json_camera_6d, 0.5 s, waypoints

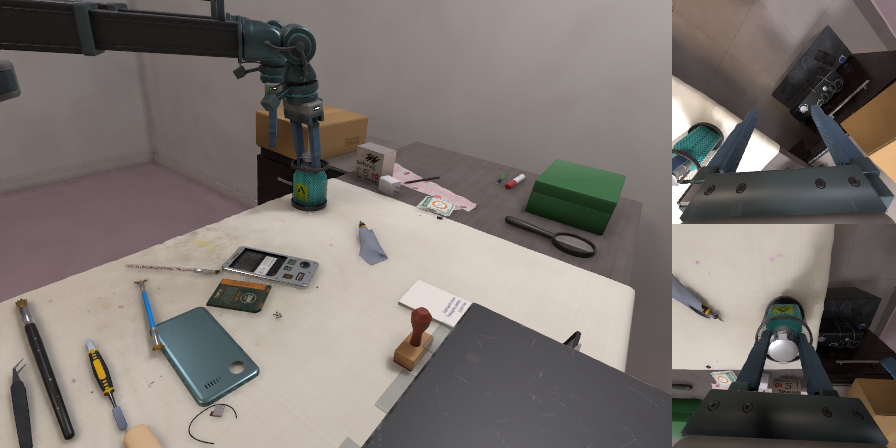R -59 -130 835, 6 83 55, -69 -36 62, 39. L -164 -226 1003, -8 88 47, -12 -48 87, 80. Camera 382, 8 -88 -47
{"right": {"position": [-0.059, -0.130, 0.835], "rotation": [-0.720, 0.415, -0.557, -0.692, -0.362, 0.625], "gripper": 0.039}, "left": {"position": [-0.164, -0.226, 1.003], "rotation": [-0.989, -0.017, -0.144, -0.119, -0.479, 0.870], "gripper": 0.080}}

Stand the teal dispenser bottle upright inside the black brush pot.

{"right": {"position": [-0.056, -0.127, 0.834], "rotation": [-0.726, 0.361, -0.585, -0.686, -0.446, 0.575], "gripper": 0.000}, "left": {"position": [-0.163, -0.225, 1.003], "rotation": [-0.989, -0.017, -0.144, -0.118, -0.479, 0.870], "gripper": 0.080}}
